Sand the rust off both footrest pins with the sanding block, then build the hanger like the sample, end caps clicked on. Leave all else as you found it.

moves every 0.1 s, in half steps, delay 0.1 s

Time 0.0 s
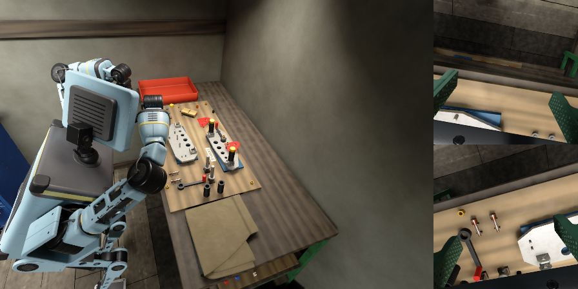C542 R450679443500600501469499595110e457647369 L399680503500600500469500595110e325640516

hold
R500496500 L500496500e502502506
R500488500e504502505 L499488498e507508520
R497476500e506498508 L497476500e511504527
R498466501e503488508 L498466501e509490526
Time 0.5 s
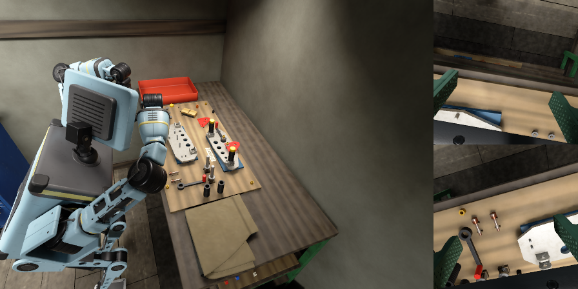C542 R450677442500600501469499595110e457647369 L399678503500600500469500595110e326641518

R500456500502500499500e500476507 L500458500e509478518
R500448500e496472508 L500450500e508472511
R500450500e493470508 L500450500502500499500e506470508
R500458500e495470506 L500458500e502470506
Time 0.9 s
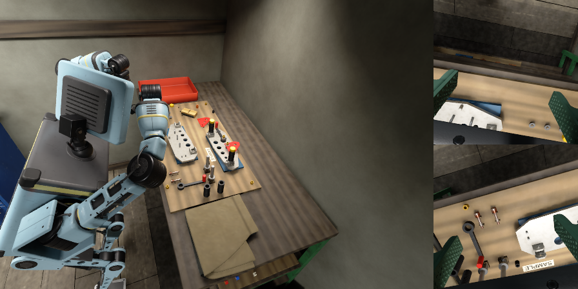C542 R449666442500600501469499595110e457643371 L399668503500600500469500595110e328637522

R500464500e497470502 L500464500e501468504
R500462500e495468504 L500462500e502466503
R500462500e495468504 L500462500e502466503
R500460500e494466502 L500462500e500466503
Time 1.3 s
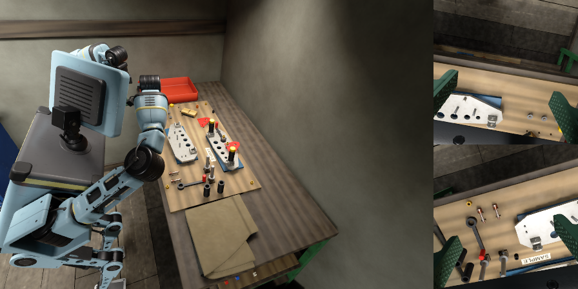C542 R449659442500600501469499595110e456636372 L399660503501600501469499595110e328630523

R500462500e494466502 L500462500e498464501
R500460500e494466502 L500460500e498464501
R500462500e494466502 L500462500e498464501
R498462501499500498500e494466502 L500462500e498464501
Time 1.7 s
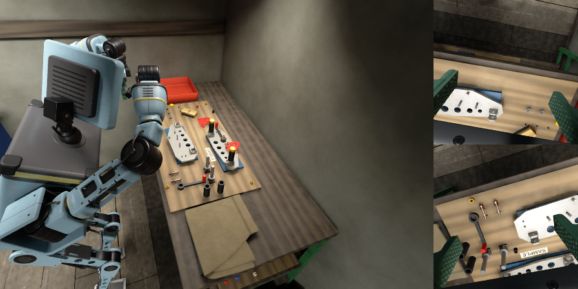C542 R449650442500600501469499595110e455628372 L399651503501600501469499595110e329622523

R498460501e494464502 L500460500499500498500e498462501
R500456500e493460500 L500456500e497458500
R500458500e493460498 L500458500e499456498
R500460500e493462498 L500460500e499454498
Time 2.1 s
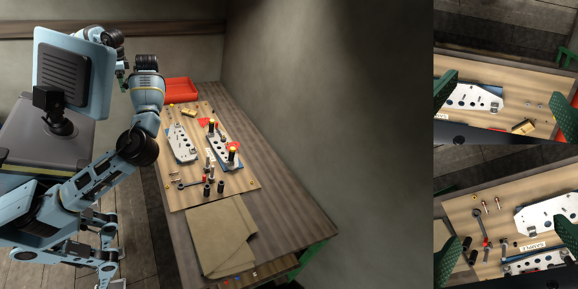C542 R449639442501600501469500595110e453620373 L398641503501600500469500595110e328613523

R502460499e492462499 L502460499e499454498
R503468500e493466498 L502468499e500456500
R501482502501500502500e495474496 L503480500500500503500e500462503
R502494503e499490498 Le502480503
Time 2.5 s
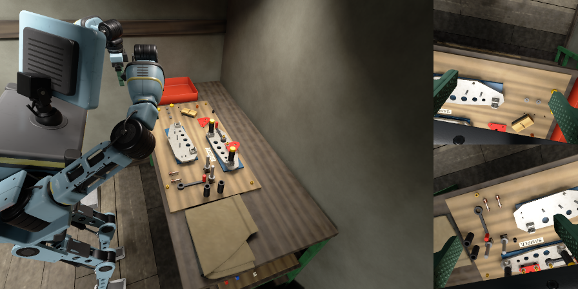C542 R449631442501600501469500595110e451612373 L399633503501600500469500595110e328603523

R506504501498500501500
R502502499498500501500 L501500502
R497494500
hold
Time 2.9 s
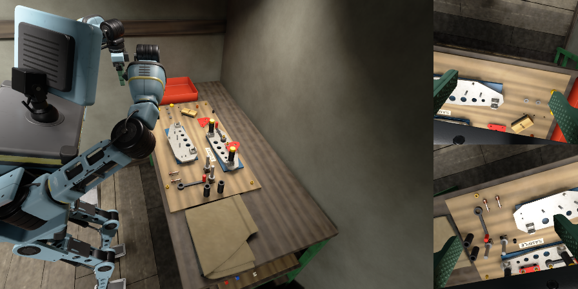C542 R450632443500600500469500595110e451611373 L399633503500600500469500595110e329600524

L499498498
B502502500
B508506501
B517513502
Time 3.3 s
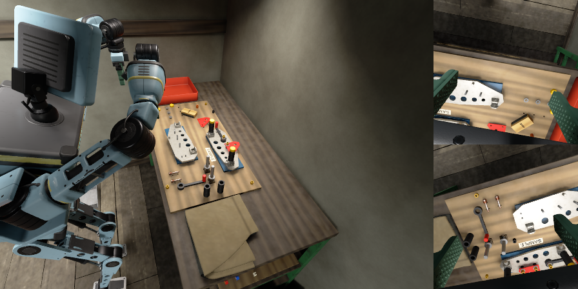C542 R450632443500600500469499595110e451611373 L399633503500600500469500595110e329600524

B525519504
B532525504
B538529505
B541532505
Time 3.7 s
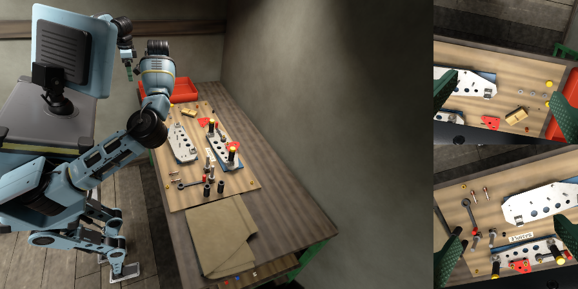C542 R458632457500600501468499595110e458611385 L407633516500600500467500595110e335600534

B543534506
B543533506
B541532506
B537529505
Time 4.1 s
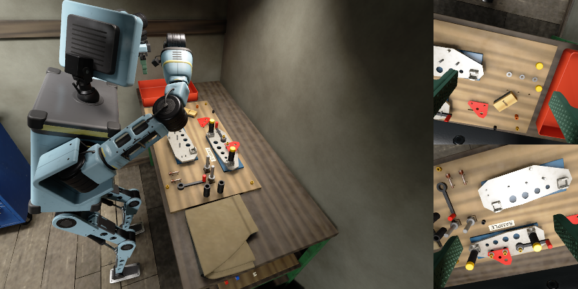C542 R470632479500600500466500594110e472610406 L418633538500600500466500594110e345600554

B532525504
B526520503
B518514502
B509507501
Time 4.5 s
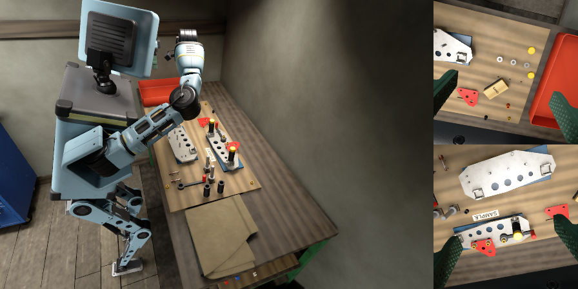C542 R479632495500600500465500594110e482610424 L426633553500600500465500594110e353600569

hold
hold
hold
hold
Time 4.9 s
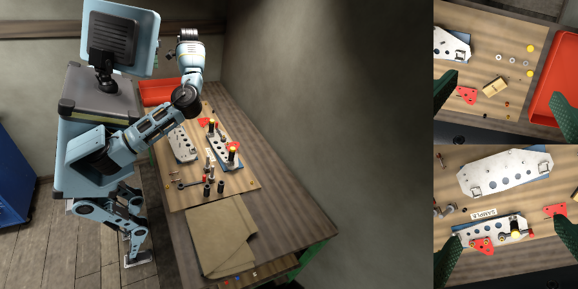C542 R479632496500600500465500594110e483610426 L426633554500600500465500594110e355600572

hold
hold
hold
hold
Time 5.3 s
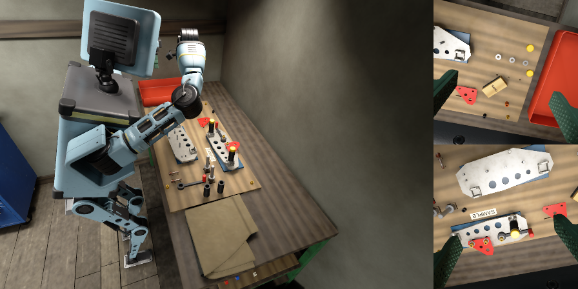C542 R479632496500600500465500594110e483610426 L426633554500600500465500594110e355600571

hold
hold
R502502473e511486469
R503504442e522474430
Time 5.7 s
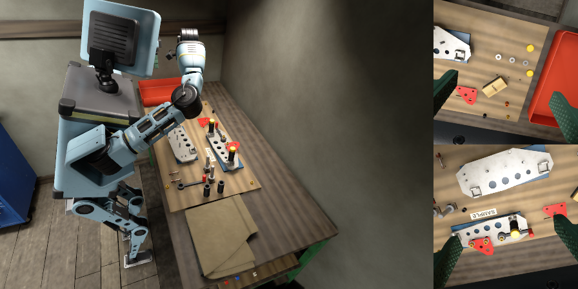C542 R479632495500600500465500594110e483610426 L426633554500600500465500594110e355600572

R507504414e526468405
R509506400e519464387
R508506396e507460381
R508508396498500501500e501470383
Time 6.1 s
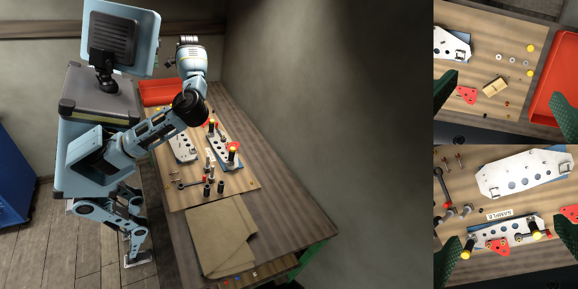C542 R481633476500600501465499594110e488604406 L426633554500600500465500594110e355600572

R508506396e504492394
R508506396e506510400
R510508394e504520399
R511504399e497520404
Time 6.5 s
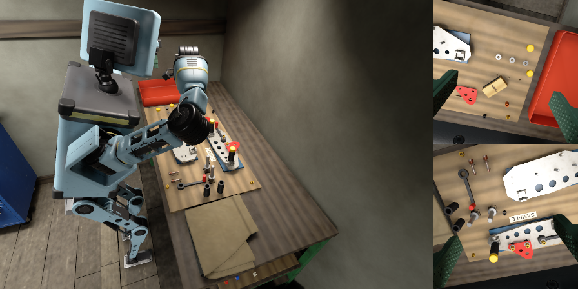C542 R483635453500600501465499594110e489601381 L426633554500600500465500594110e355600572

R507504417
R504504439
R503504468
R502500489
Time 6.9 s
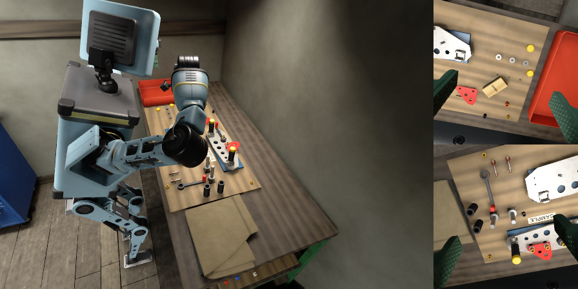C542 R484636436500600501465499594110e489606364 L426633554500600500465500594110e355600572

R500498497
R500498500500502500500
hold
hold
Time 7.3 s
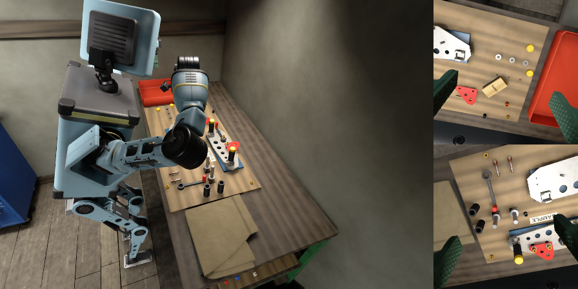C542 R484636435500600501466499594110e488606362 L426633554500600500465500594110e355600572

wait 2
L497500502500498500500
L494502505499496498500
L492502509498496497500
L490502510496494498500e486510501
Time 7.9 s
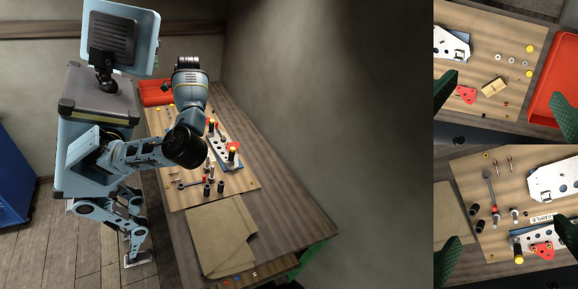C542 R484636435500600501466499594110e488606362 L426633554500600500464500593110e354601572

L487504513496492498500e482510499
L485504514496492498500e480518503
L484506515495490496500e478524507
L482510516494488495500e476528508
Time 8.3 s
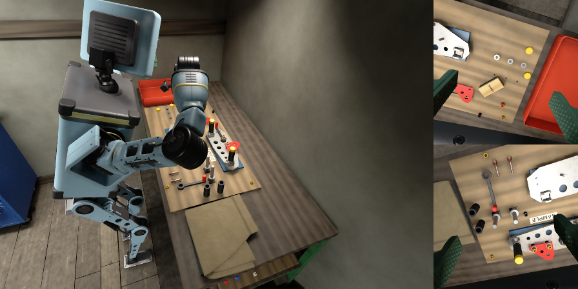C542 R484636435500600501466499594110e488607362 L423634557502600497458504591110e350604573

L481512515494490495500e476530508
L483514513492490496500e479534509
L484514512489490496500e479536509
L484516512489490496500e480540510
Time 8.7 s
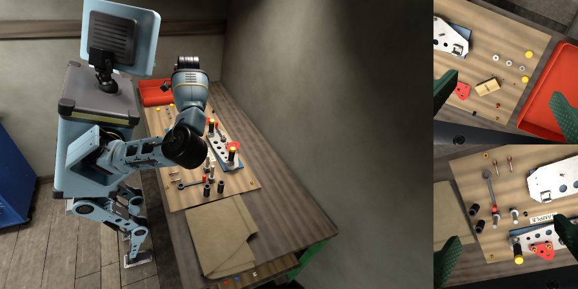C542 R484636435500600501466499594110e488606362 L419636560507599491451511587110e345611575

R500500500 L487520510489490496500e486544511
L490522507489492496500e490548513
L495522504488494497500e495548514
L497522500488496497500e501546514
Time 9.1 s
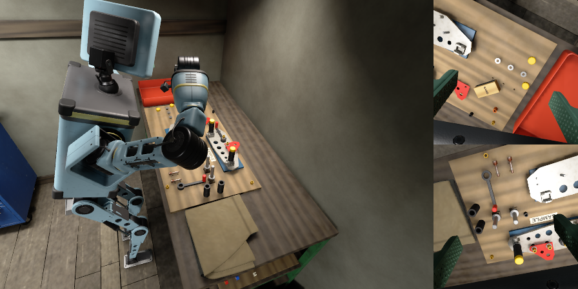C542 R484636435500600501466499594110e488607362 L416641562511598483446520582110e341622577

L502526496489496498500e507548515
L507524492489498498500e512548516
L512524489489502498500e521548517
L515518486490504497500e525542516
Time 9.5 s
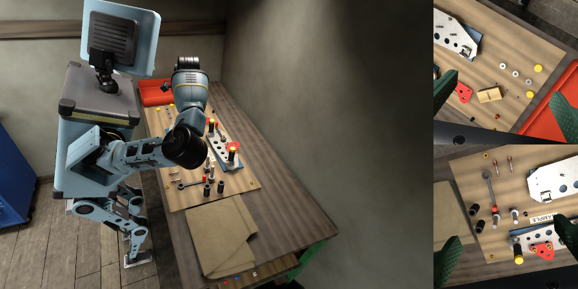C542 R484636435500600501466499594110e488607362 L417646561514596474444529578110e343632581

L518518481492504499500e531538517
L520516477494506499500
L523514475496508501500e544530514
L525510473498508501500e551526517
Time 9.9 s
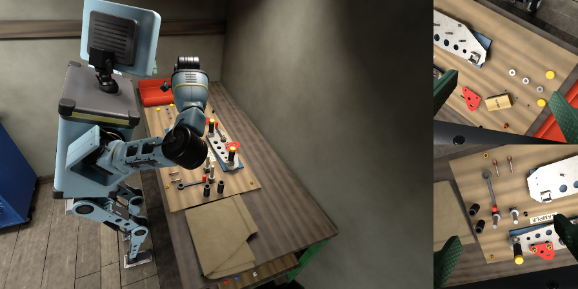C542 R484636435500600501466499594110e488607362 L420650558514594469447534578110e349640584

L525506471501510502500e551514514
L525504471502510503500e550504512
L523502470505510504500e552496508
L523498470507510502500e550494507
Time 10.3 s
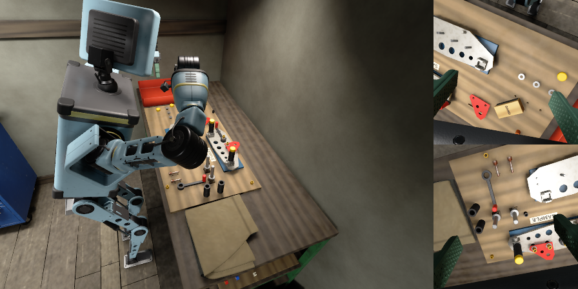C542 R484636435500600501466499594110e488606362 L426652551510594468453533582110e360644587

L521494471508510501500e548484504
L518496471510510503500e547482502
L517494472512508503500e546478500
L516494475512508503500e542474498
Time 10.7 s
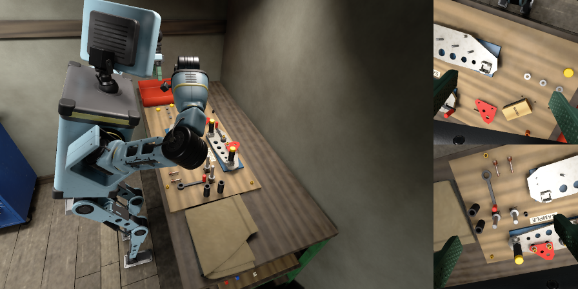C542 R484636435500600501466499594110e488607362 L431651544505596474459526587110e371642588

L513494477512506503500e536474498
L511494482514506502500e530474497
L508492484514506502500e529472495
L506492485512504503500e526472495
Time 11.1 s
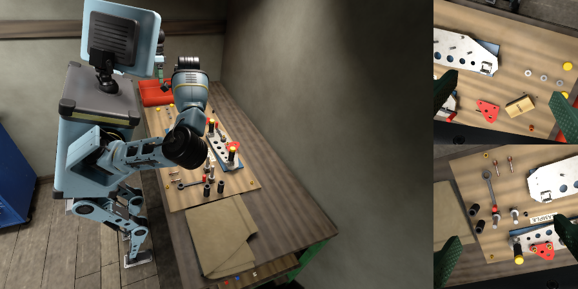C542 R484636435500600501466499594110e488607362 L434649539502599484463516591110e380636587

L507494487511502502500e524476495
Re497496500 L507492490513502500500e517474492
L504496492511502502500e512474493
L502496493508500501500e509482496
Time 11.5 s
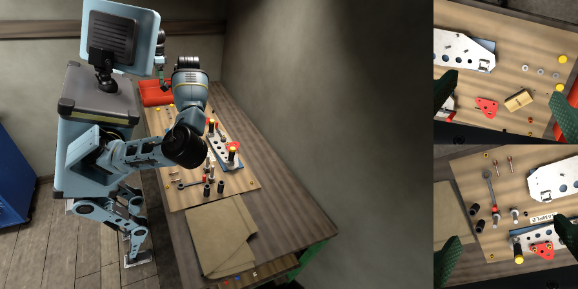C542 R484636435500600501466499594110e488606362 L436648537500600494465506593110e385629586

L501494494507500500500
L500498497
L502498499503500500500
L502498499503500500500
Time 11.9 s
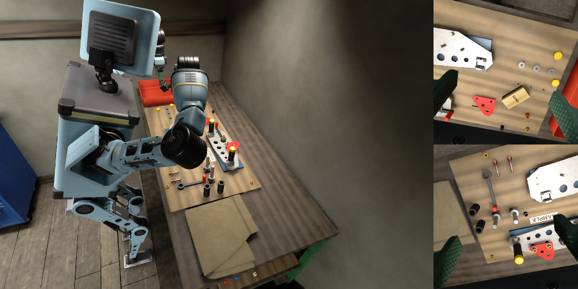C542 R484636435500600501466499594110e488606362 L436647535500600499465501594110e387627585

hold
hold
R515516483500500500460 L514518512500478500472e486494501
R529534465500500500460 L530536523500454500500e481494502
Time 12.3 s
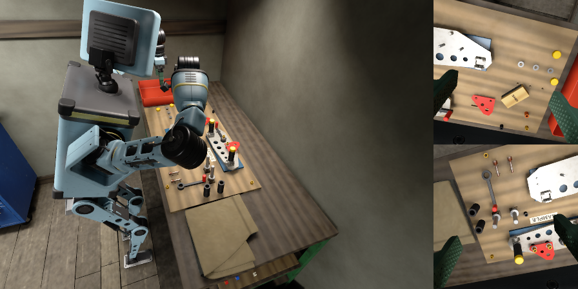C542 R484636435500600501466499594110e488606362 L436647535500600501465499594110e388626585

R544550449500500500460 L546552530500434500500e491508504
R552558440500500500460 L555562536500420500500
R554564436500500500467 L557568542500412500500
R554562436 L558568543500410500500
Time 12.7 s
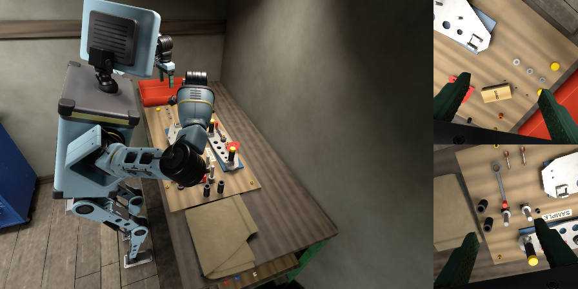C542 R492644427500600501466499594067e488615351 L443656541499600501432499573082e386627585

R554562436 L557568542500412500500
R554562436e480542450 L557570542502412499500e516514501
R554562436e478538454 L558570543502412499500
R556562435499502498500e478536459 L560568542500412497500
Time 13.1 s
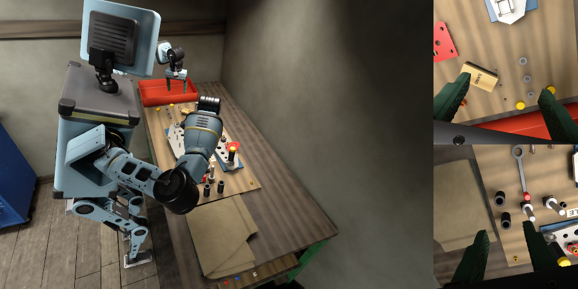C542 R506660410500600501466499594041e485626339 L458673551499600501400499505082e390632585

R555562438e479532463 L559568541499412498500
R552560440 L557568542500410500500
R544550449 L556572540500412500500
R534536462 L554568537502416499500
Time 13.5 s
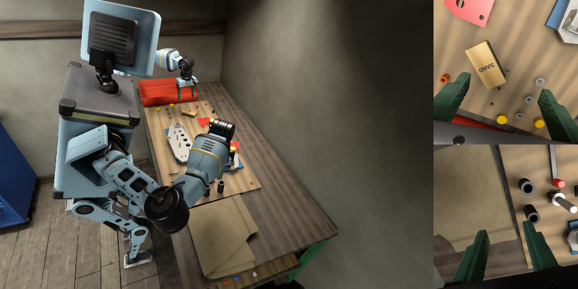C542 R518674396500600500466500594041e480634330 L470689561499600501419499441082e397636584

R517520479 L539560528502432499500
R507508492 L525548516499454498500
L513528507499476498500
R500500500 L504512502500490500500
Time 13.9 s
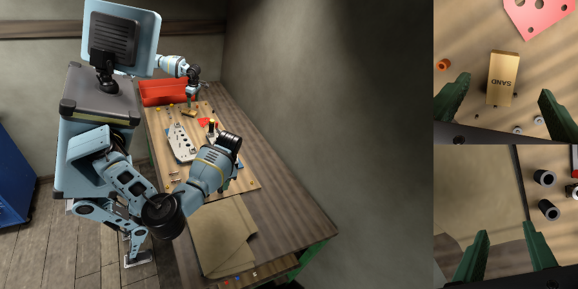C542 R523679390500600500466500594041e478637328 L479702567499600501459500409082e403641583

hold
hold
hold
hold
L495508504
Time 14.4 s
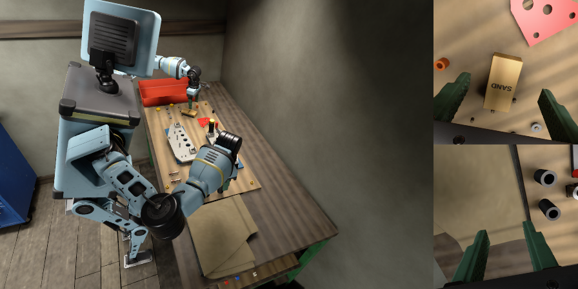C542 R523679390501600500467500594041e478637328 L479703568499600501463500407082e404642583

L489516506
L486528505
L486538505
L486546505502498499500
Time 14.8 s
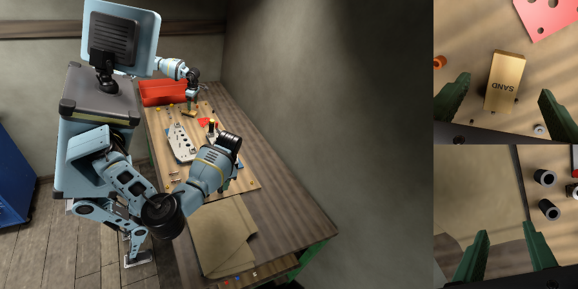C542 R523679390501600500467500594041e478637328 L477708569499600501463500407082e402643583

L486548505
L492544503
L497540500
L500532500
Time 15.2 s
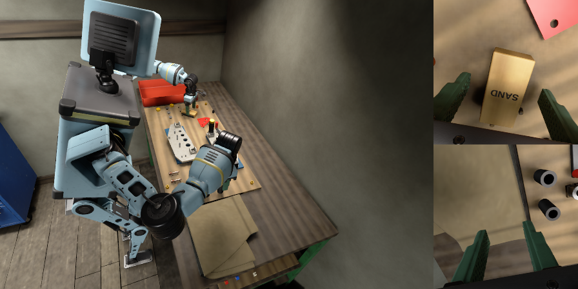C542 R522679390501600500467500594041e478637328 L475718570500600501463501407082e400647584

L500522500
hold
L500502500
L500500500500500500460
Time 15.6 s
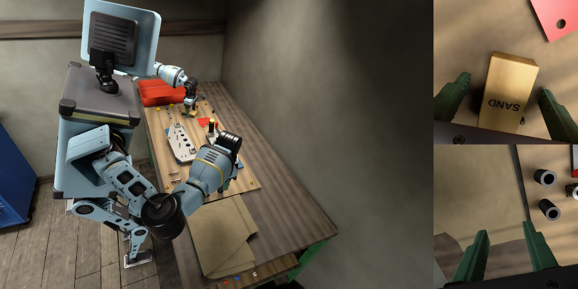C542 R523679390501600500467500594041e478637328 L475722569500600501463501407082e401649584

L500500500500500500460
L500500500500500500460
L500500500500500500460
L500500500500500500490
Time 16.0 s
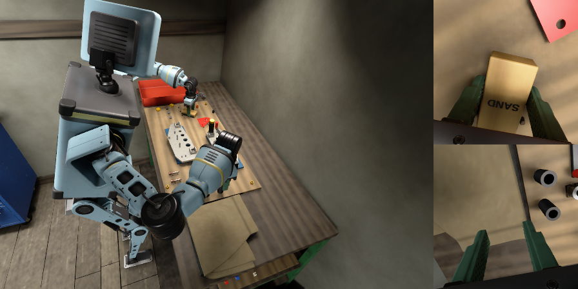C542 R523679390501600500467500594041e478637328 L475722569500600501463501407050e401649584

L500500500500500500490
L500500500500500500490
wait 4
L499472496
L499446486
L501434459500508500500
L498436431500514500500
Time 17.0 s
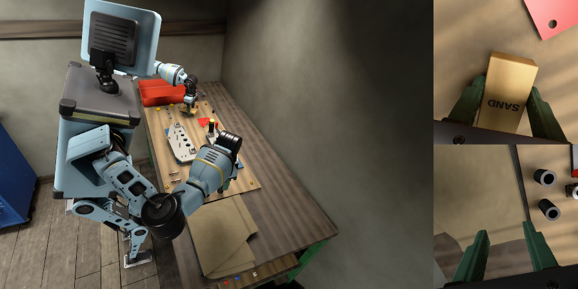C542 R523679390501600500467500594041e478637328 L475716568500600501463501407049e400647584

L498448411500518500500
L498464401498518501500e535480486
L497476397498518501500e539482482
L497482397500518500500e544488479
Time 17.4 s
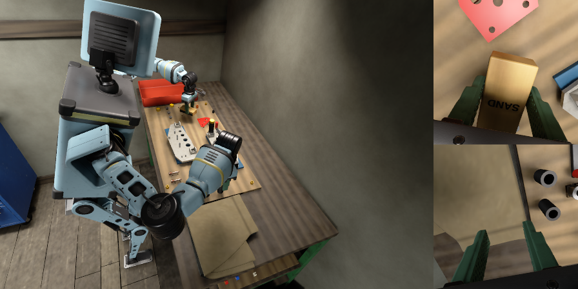C542 R523679390501600500467500594041e478637328 L474705550500600501452501412049e405643582

L497486394500518500500e552492476
L497490394498518501500e557492469
L497488394498518501500
L499486393500518500500
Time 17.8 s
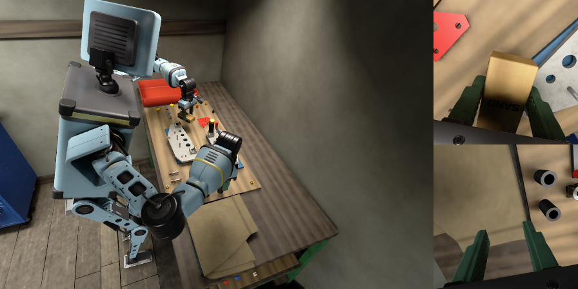C542 R523680390500600500467500594041e478637328 L474702527500600501440501420049e416641577

L495494395500518500500
L498488396499518498500
L498488396498518501500
L498488396498518501500e561486435
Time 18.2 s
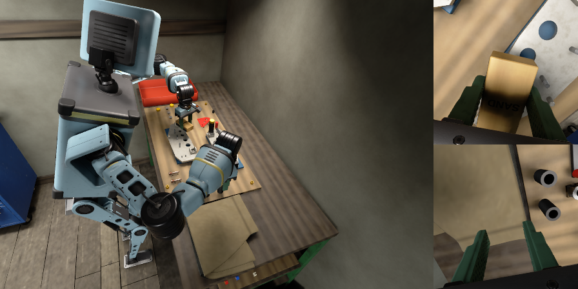C542 R523680390501600500467500594041e478636328 L473699503501600501430501429049e430639566

L495488395500518500500
L495490395500518500500
L497492394500518500500
L498494396500518500500
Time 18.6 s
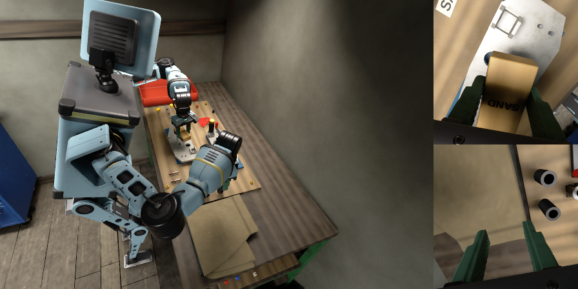C542 R523679390501600500467500594041e478636328 L473697479500600501420501439049e444637550

L497498394499518498500
L497504394497518500500
L497516397498518501500
L498528401500518500500
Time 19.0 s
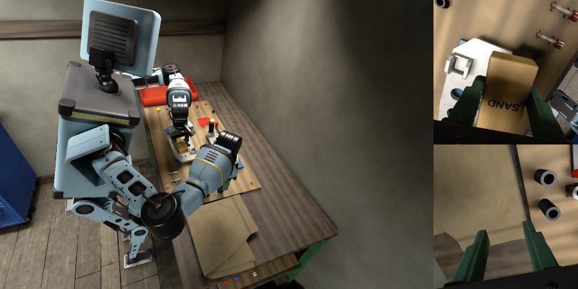C542 R523679390501600500467500594041e478636328 L472697456500600501413501451049e453637530

L498546411499518498500
L497562427499516498500
L498564454499510498500
L500556480499504498500
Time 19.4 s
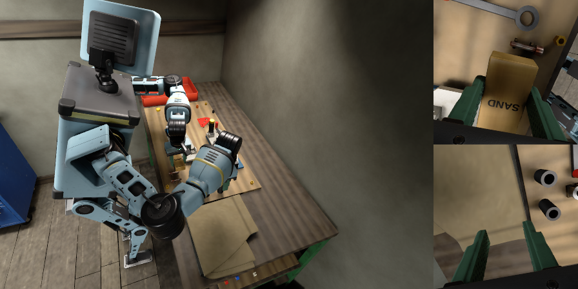C542 R523679390501600500467500594041e478636328 L472707436500600501407501463049e458643511

L502534496
L500516500
L500508500
L500508500
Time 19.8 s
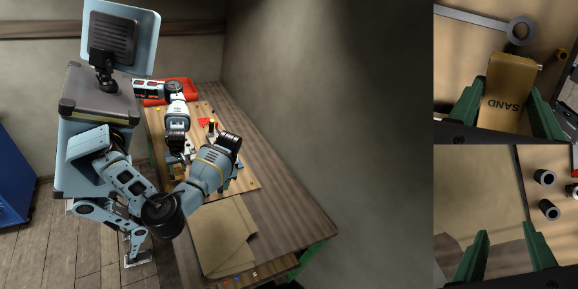C542 R523679390501600500467500594041e478636328 L472715433501600501406501465049e458648508

L501510502
L500512500
L500512500
L500508500
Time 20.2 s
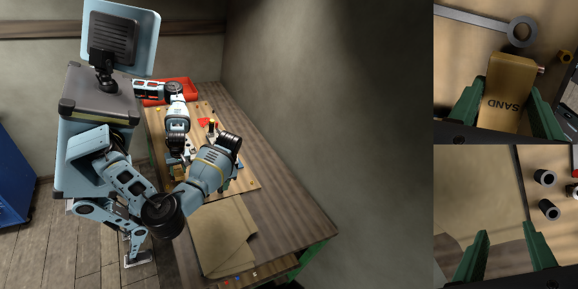C542 R523679390501600500467500594041e478636328 L472717433501600501406501465049e458649508

L500504500
hold
hold
L497506510
L494510515
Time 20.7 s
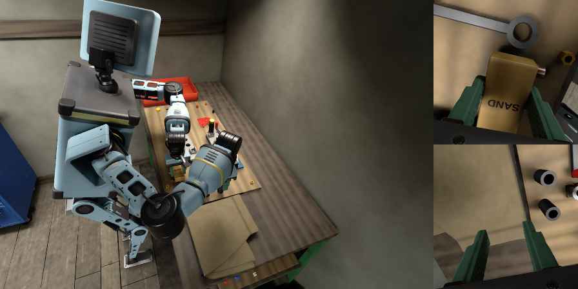C542 R523679390501600500467500594041e478636328 L472718433501600501406501465049e458650508

L498510507
L504510492
L507510482
L508510481
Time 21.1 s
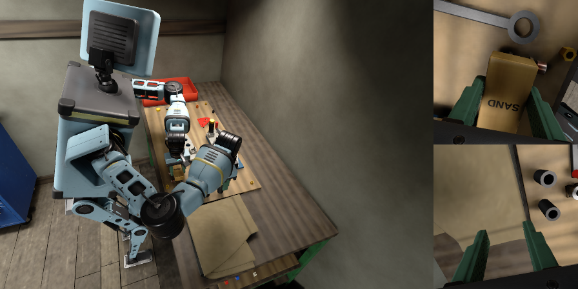C542 R522679390501600500467500594041e478636328 L471718435501600501406501465049e458650508

L504510495
L496510511
L491510522
L493510520
